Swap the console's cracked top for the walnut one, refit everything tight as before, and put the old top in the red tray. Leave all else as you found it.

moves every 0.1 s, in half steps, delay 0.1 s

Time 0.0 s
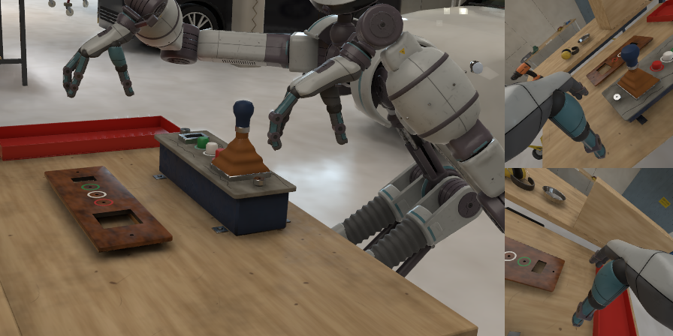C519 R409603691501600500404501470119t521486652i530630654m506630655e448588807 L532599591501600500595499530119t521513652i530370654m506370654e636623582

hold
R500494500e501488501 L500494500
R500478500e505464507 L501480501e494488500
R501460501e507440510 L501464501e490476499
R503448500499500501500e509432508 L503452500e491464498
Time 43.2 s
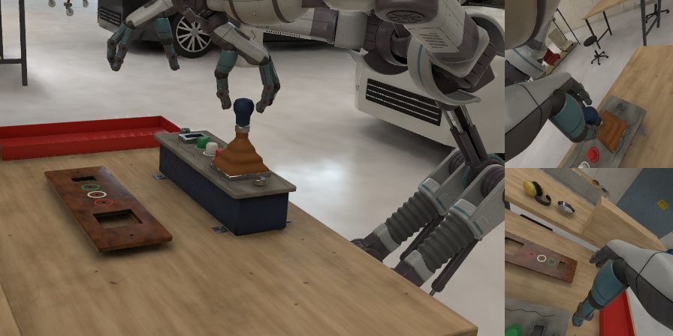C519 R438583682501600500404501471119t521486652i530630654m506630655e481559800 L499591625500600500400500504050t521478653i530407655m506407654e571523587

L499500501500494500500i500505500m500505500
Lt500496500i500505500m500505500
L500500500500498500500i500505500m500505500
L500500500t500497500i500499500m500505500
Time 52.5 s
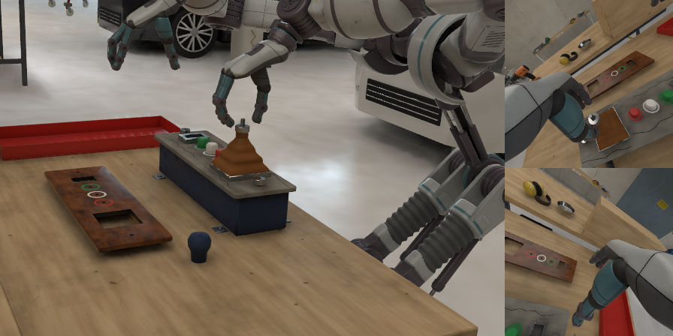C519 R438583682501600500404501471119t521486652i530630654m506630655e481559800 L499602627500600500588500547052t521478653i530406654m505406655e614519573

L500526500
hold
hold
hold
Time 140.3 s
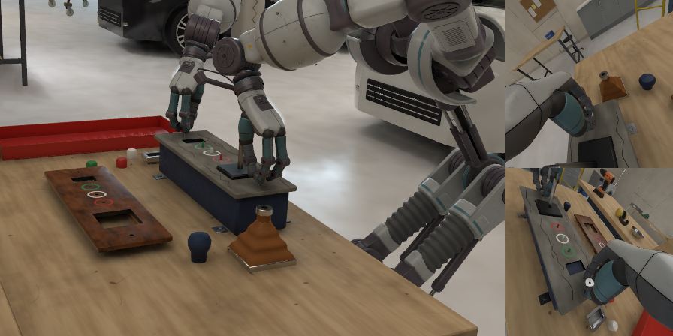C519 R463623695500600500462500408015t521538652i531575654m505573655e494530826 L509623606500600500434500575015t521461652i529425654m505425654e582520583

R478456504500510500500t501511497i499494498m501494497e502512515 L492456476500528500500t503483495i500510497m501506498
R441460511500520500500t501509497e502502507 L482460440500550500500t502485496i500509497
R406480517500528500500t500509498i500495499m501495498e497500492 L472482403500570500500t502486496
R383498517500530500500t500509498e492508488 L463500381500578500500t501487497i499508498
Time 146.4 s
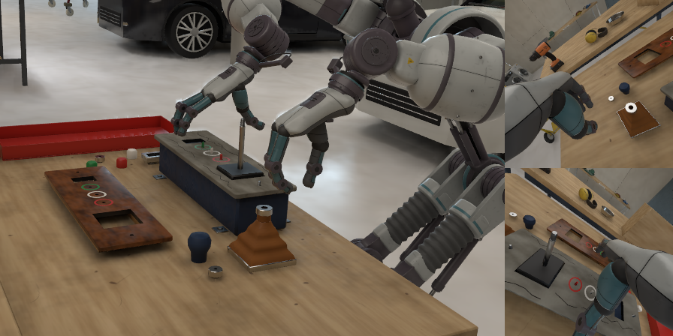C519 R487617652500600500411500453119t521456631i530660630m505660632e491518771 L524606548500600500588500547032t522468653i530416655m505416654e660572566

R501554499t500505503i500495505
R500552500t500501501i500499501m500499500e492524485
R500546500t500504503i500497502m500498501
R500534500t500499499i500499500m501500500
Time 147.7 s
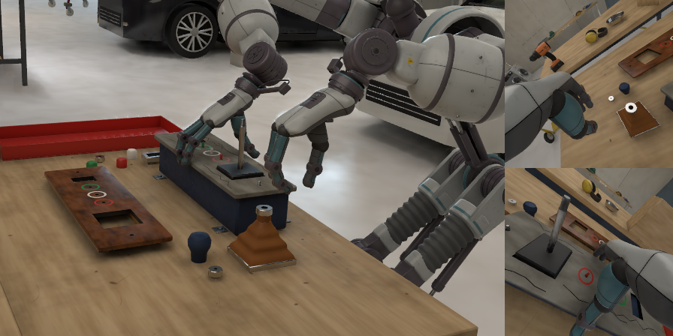C519 R487632652500600500411500453119t522467640i530648641m506649642e488526766 L524606548500600500588500547032t522468653i530416655m505416654e660572566

Ri500494504m500495504
Rt500501501i500499500m500495504
Ri500501499m500499500
Rt500501501m500500499
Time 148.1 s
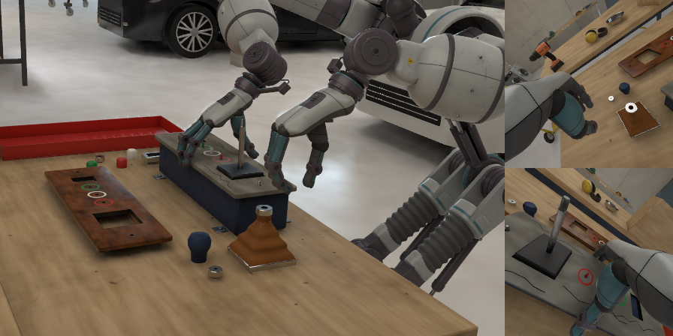C519 R487632652500600500411500454119t522468642i530646643m506645646e488526767 L524606548500600500588500547032t522468653i530416655m505416654e660572566

Rt500501500
Rt500503502
Rt500505503
hold
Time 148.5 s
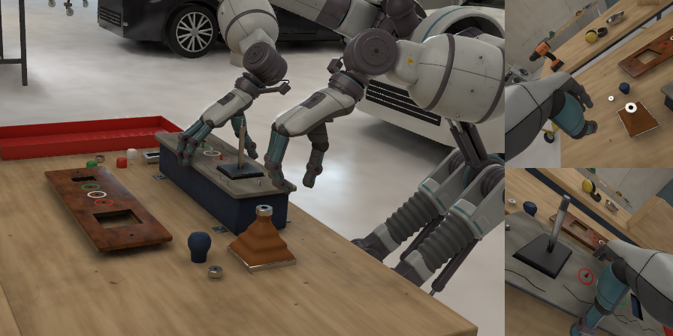C519 R487632652500600500411500453119t522472644i530647642m506646645e488526767 L524606548500600500588500547032t522468653i530416655m505416654e660572566

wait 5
Rt500501500i500498501m500498500
Rt500512504i500490505m500493502
Rt501528507i500480507m500488503
Rt502539508i499473508m500484504
Rm500484503
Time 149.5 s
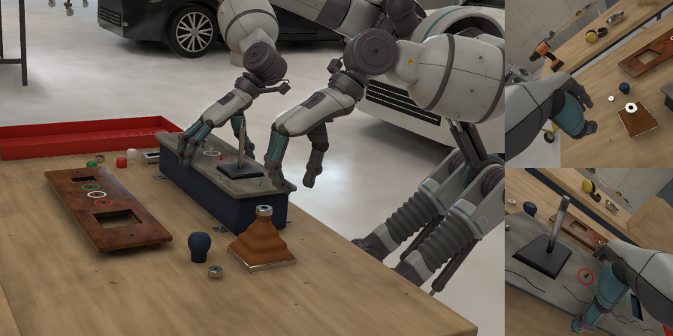C519 R487632652500600500411500454119t522479646i530644644m506644645e488526767 L524606548500600500588500547032t522468653i530416655m505416654e660572566

Rt501538508i499473508m500483504
Rt501538507
hold
hold
R500496500
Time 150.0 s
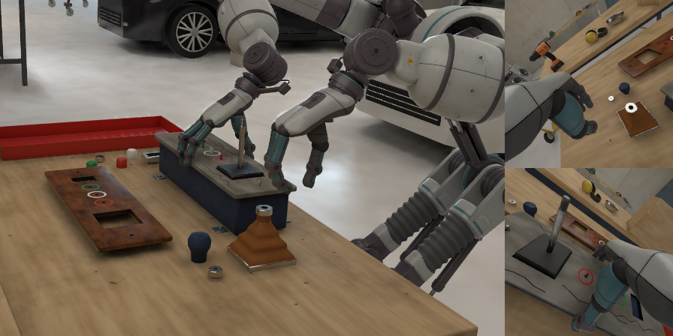C519 R487632652500600499412499453119t522480647i529644644m505644646e488526767 L524606548500600500588500547032t522468653i530416655m505416654e660572566

R499490499
R499480499
R500470500500500500500
R501468499
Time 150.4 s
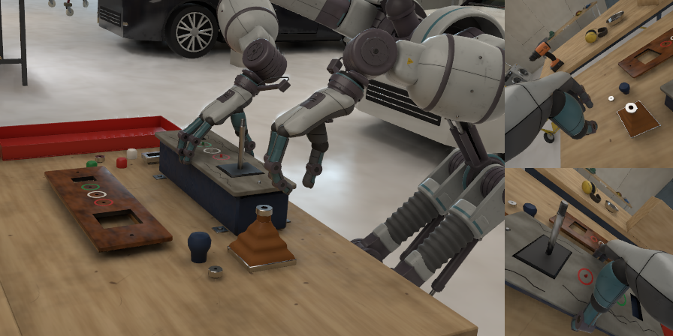C519 R487629652500600500412500453119t522480647i529644644m505644646e488525768 L524607548500600500588500547032t522468653i530416655m505416654e660572566

R501470499
R500482500
hold
R500498500
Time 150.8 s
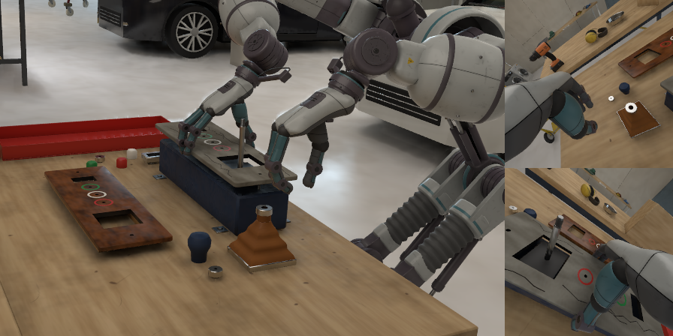C519 R487625652500600500412500453119t523480647i529644644m505644646e489523768 L524606548500600500588500547032t522468653i530416655m505416654e660572566

hold
R500494500
R500478500
R500460500
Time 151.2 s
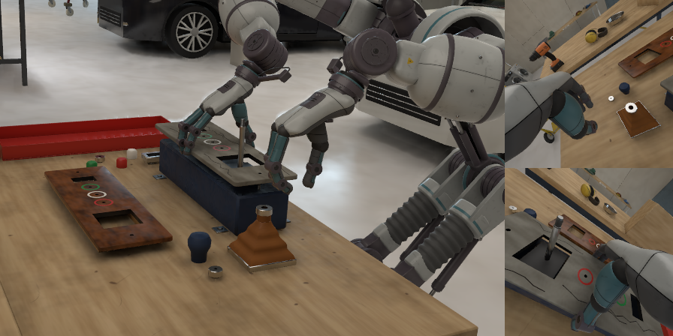C519 R487623652500600500412500453119t523480647i529644644m505644646e489522769 L524607548500600500588500547032t522468653i530416655m505416654e660572566

R501438501e516460512
R501420501e520452516
R503400500t499538506i500473507m501483503e524448522
R499396504e511474529
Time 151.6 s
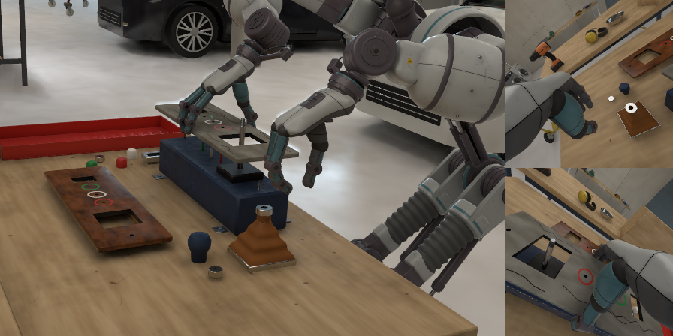C519 R487607652500600500412500453119t523480647i530644644m506644646e493513773 L524607548500600500588500547032t522468653i530416655m505416654e660572566

R484404523500510500500e502492540
R465424547500524500500
R449452567500530500500e498502555
R441476579500530500500e487528564
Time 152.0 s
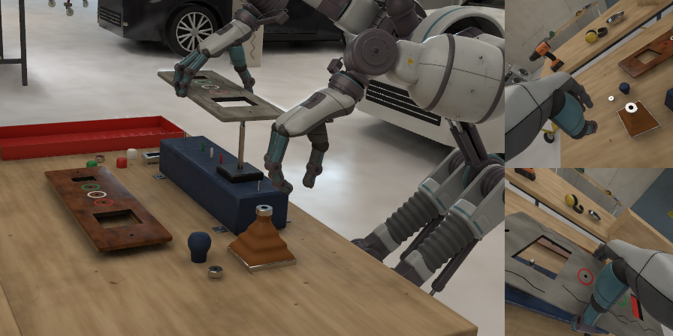C519 R481590661500600499406499466119t522479646i530643644m506643646e493511783 L524606548500600500588500547032t522468653i530416655m505416654e660572566

R436494587501530499500
R433498588500532500500
R436500587501532501500
R438502587501532501500e506502552
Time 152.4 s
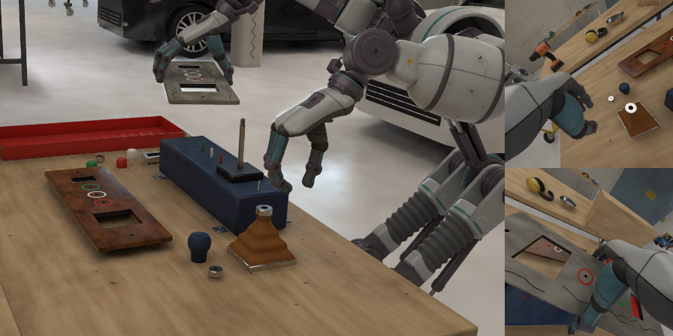C519 R466590680500600499401500489119t522479646i530643644m506643646e492516798 L524606548500600500588500547032t522468653i530416655m505416654e660572566

R437504586501532501500e508502551
R437504586501530501500e506506549
R436506587501530501500e506508546
R434506586501532501500e506510544
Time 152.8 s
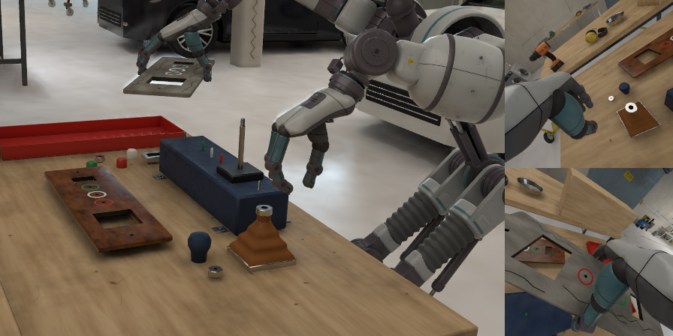C519 R454591696500600499401500510119t522479646i530643644m506643646e493517806 L524606548500600500588500547032t522468653i530416655m505416654e660572566

R437510586501532501500e506512541
R438512585500530500500t501538507e506514538
R437514586501530501500e506514535
R437518586501532501500e504516534
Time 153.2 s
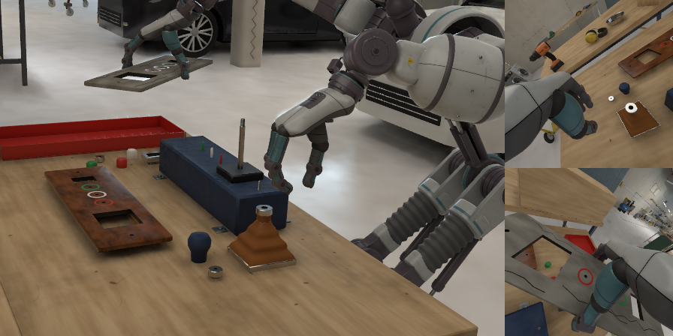C519 R438595718500600500407500536119t522479646i530643644m506643646e495521818 L524607548500600500588500547032t522468653i530416655m505416654e660572566

R437522583501532501500e501518525
R438526582501530501500e500522524
R441532579501530501500e498524520
R442538580501532501500e496524516
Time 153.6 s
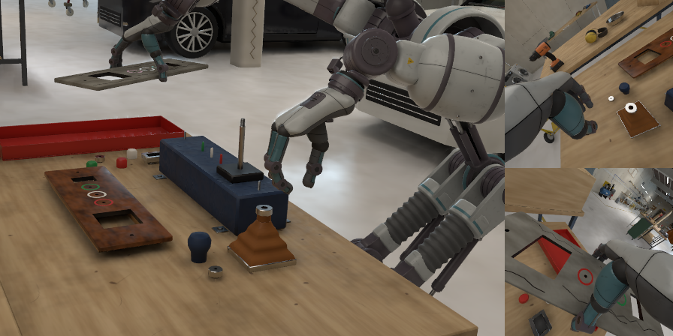C519 R425601736499600500418500557119t522479646i530643644m506643646e495526824 L524606548500600500588500547032t522468653i530416655m505416654e660572566

R444546576501532501500e493528510
R446554573500530503500e492528506
R453566563501530501500
R460574553501530501500 L500500500
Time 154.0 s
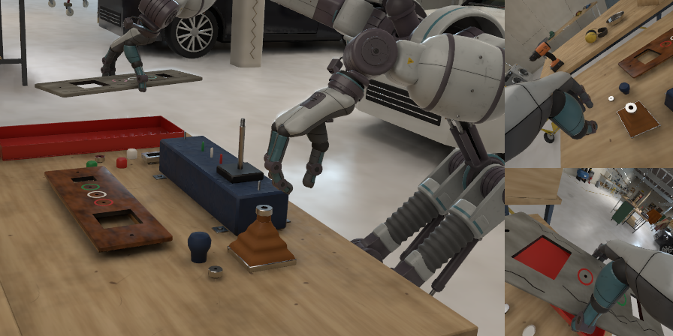C519 R413613752499600500434499575119t522479646i530643644m506643646e493532826 L524606548500600500588500547032t522468653i530416655m505416654e660571566

R472578537501528501500t502538507i499474507m499484503
R482572522501524501500
R493556510500516503500
R499538504500512503500
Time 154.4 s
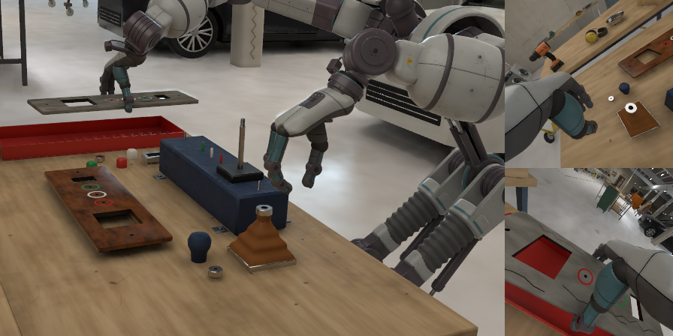C519 R408629758499600501448499586119t523479646i530643644m505643646e489541823 L524607548500600500588500547032t522468653i530416655m505416654e660571566

R501516501
R501504499
hold
hold
hold
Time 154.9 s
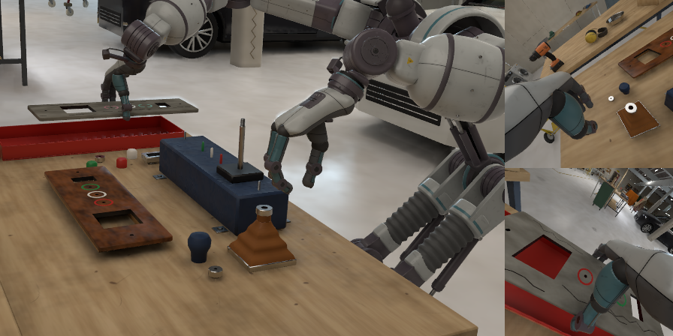C519 R408632758498600501451498587119t523479646i530643644m505643646e488542822 L524606548500600500588500547032t522468653i530416655m505416654e660571566

hold
hold
Rt500539507m501484503
hold
R501496501
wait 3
R480502489e492498476
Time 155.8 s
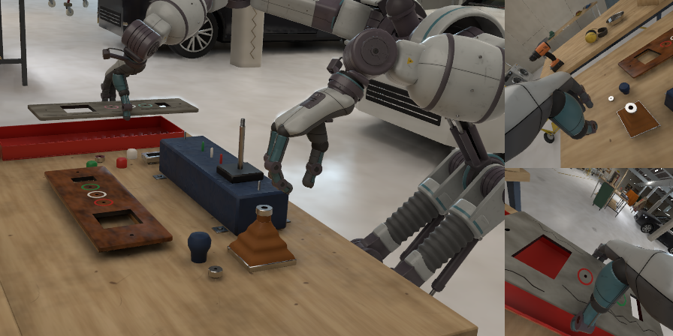C519 R408631758498600501451498587119t523479646i530643644m506643646e489542822 L524606548500600500588500547032t522468653i530416655m505416654e660571566

R458506478501502499500
R448510471
R449512469t499539507
R452516475
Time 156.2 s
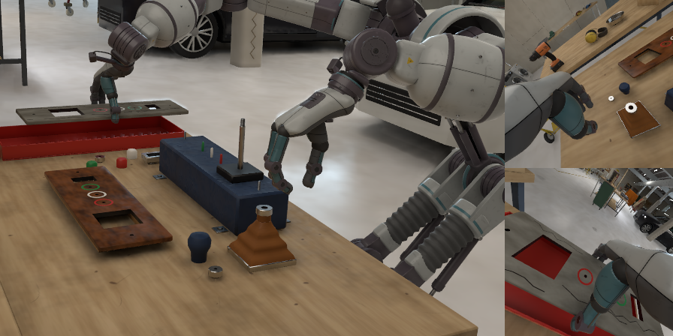C519 R400634754499600501452499587119t523479646i530643644m506643646e486544814 L524607548500600500588500547032t522468653i530416655m505416654e660571566

R457520479
R474528487500502500500
R488530492
R496530499
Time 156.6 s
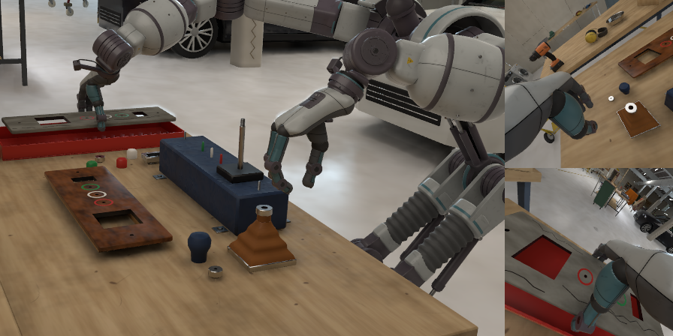C519 R392640750500600501452499588119t522479646i530643644m506643646e482550803 L524607548500600500588500547032t522468653i530416655m505416654e660571566

R500528500
R501528501
R500530500
R500528500
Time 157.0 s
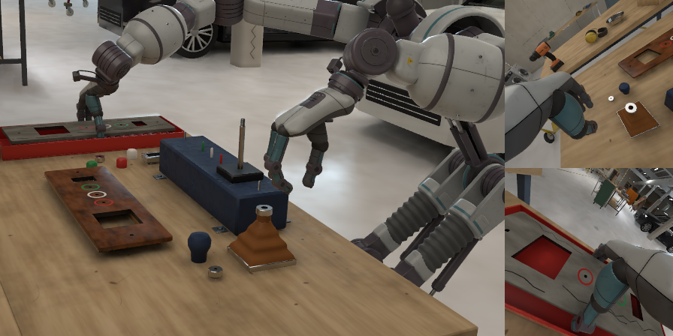C519 R392647750500600501452499588119t522479646i530643644m506643646e482554802 L524606548500600500588500547032t522468653i530416655m505416654e660571566

R500526500
R501516501
hold
hold
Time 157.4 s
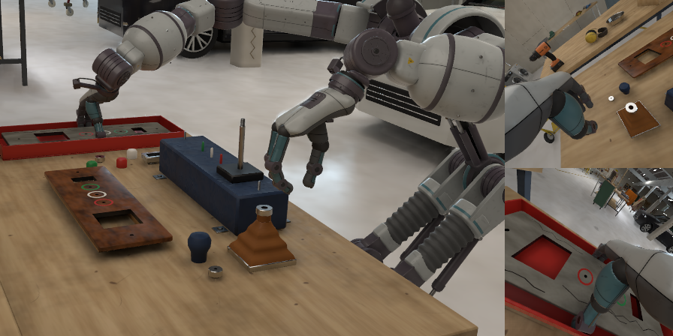C519 R392650749499600502452498588119t522479646i530643644m506643646e481556801 L524606548500600500588500547032t522468653i530416655m505416654e660571566

hold
R500502500t498520506i499488505m500492502
R500498500t501500500i500500501m501500500
Rt500499500i500500499m500500499
Rm500500499
Ri500498500
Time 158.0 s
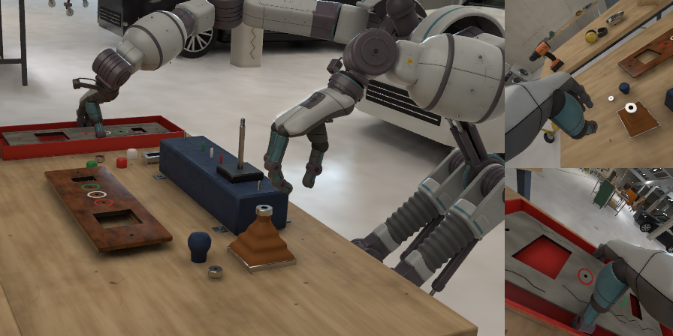C519 R392650749499600502452498588119t521479647i530645643m507644646e481556801 L524607548500600500588500547032t522468653i530416655m505416654e660571566

R500494500
R500470500t500499499
R501440496499498501500i500497502m500499499e506462511
R509418476497488500500t500500499e507450510
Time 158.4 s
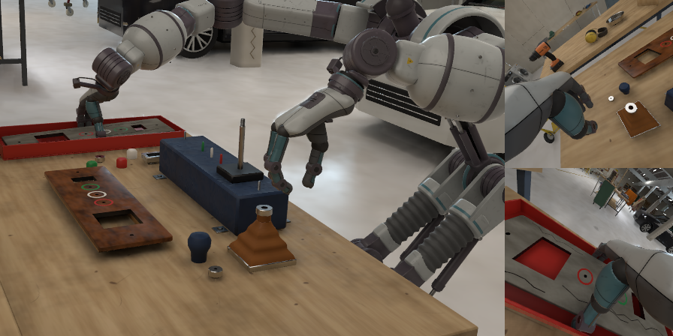C519 R391646749499600502452498588119t521478646i530644643m507645645e482552802 L524607548500600500588500547032t522468653i530416655m505416654e660572566

R516416450499478499500t499497498i500500501e509450502
R519434417500468500500t500495498m500501500
R528470393501462499500t500495498m499501500
R529484380501460499500
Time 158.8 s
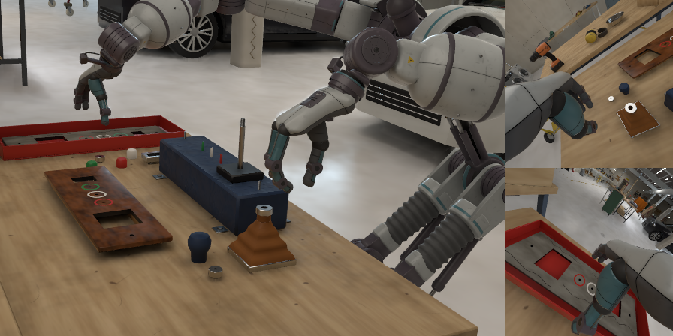C519 R395631736499600501436498577119t521475644i530644644m506644645e483544799 L524606548500600500588500547032t522468653i530416655m505416654e660571566

R531488378499460499500t500498499
R531490381499460499500
R532492380499460499500e499488448
R531496378499460501500t500499500
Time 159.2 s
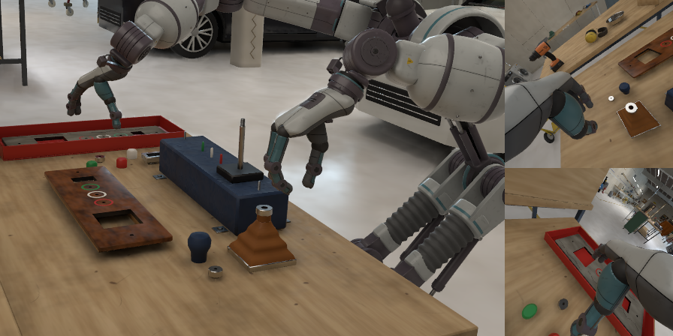C519 R401628713499600501418499558119t521473643i530644644m506645645e482542792 L524606548500600500588500547032t522468653i530416655m505416654e660571566

R531498378499460501500
R532500380499460499500
R531500381499460499500
R529502380497460500500
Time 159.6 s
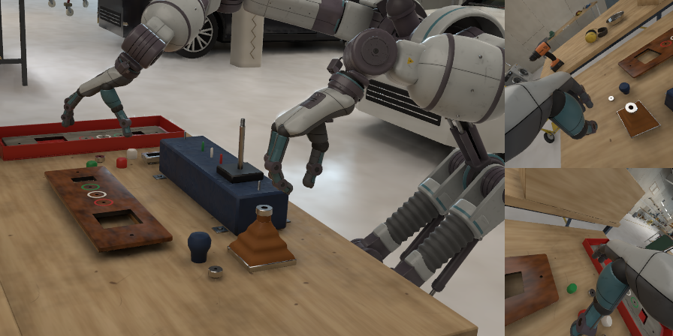C519 R409628683500600501404499526119t521472643i530644644m506645645e482542775 L524606548500600500588500547032t522468653i530416655m505416654e660571566

R531502378497460500500
R531504378500460500500
R529504380500460500500e510512433
R531508381497460500500
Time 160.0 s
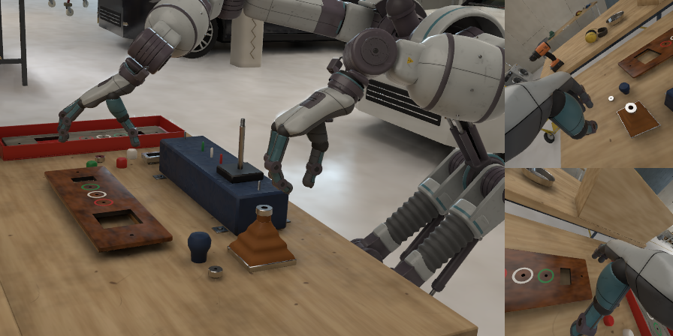C519 R416628656500600501400500496119t521472643i530644644m506645645e483546760 L524606548500600500588500547032t522468653i530416655m505416654e660571566

R531508381497460500500
R531514381497460500500
R528518387497462500500
R521524413497470500500
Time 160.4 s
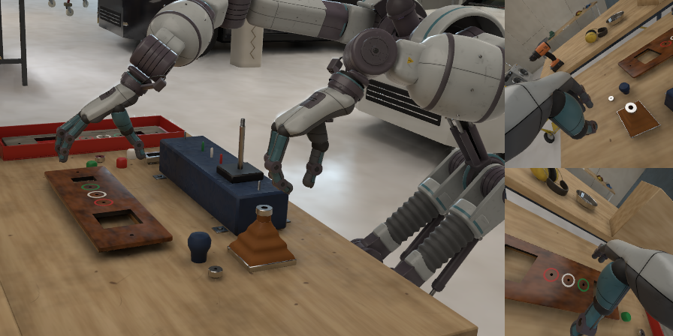C519 R423630630500600501406500466119t521472643i530644644m506645645e487552744 L524606548500600500588500547032t522468653i530416655m505416654e660571566

R512528443499480501500
R505518474499490501500
hold
R497498503
